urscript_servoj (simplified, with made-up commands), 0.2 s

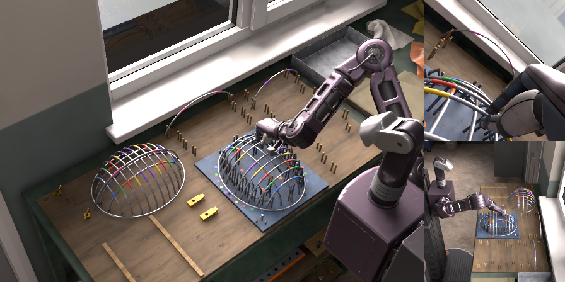R joints 125 23 -129 132 49 -73 125, 471 -50 126, 23 -1 -97, 97 -10 23, 0, tips 13 33 105, 14 46 106, 6 38 56, -8 35 50, -18 34 45. Torso joints 614. Base. Camera -252 757 1269, 52 -45 -73, -63 -78 3
servoj([2.1901, 0.4074, -2.2509, 2.3061, 0.8628, -1.2667, 2.1867])
rq_move(255)
set_thumb([0.013, 0.033, 0.105])
set_index([0.014, 0.046, 0.106])
set_middle([0.006, 0.038, 0.056])
set_ring([-0.008, 0.035, 0.050])
set_little([-0.018, 0.034, 0.045])
set_torso([0.614])
set_base([0.000, 0.000, 0.0000])

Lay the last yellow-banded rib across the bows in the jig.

servoj([2.1848, 0.4067, -2.2524, 2.3033, 0.8574, -1.2670, 2.1881])
set_thumb([0.013, 0.041, 0.102])
set_index([0.015, 0.038, 0.103])
set_middle([0.006, 0.037, 0.056])
set_ring([-0.009, 0.035, 0.050])
set_base([0.000, 0.000, -0.0001])
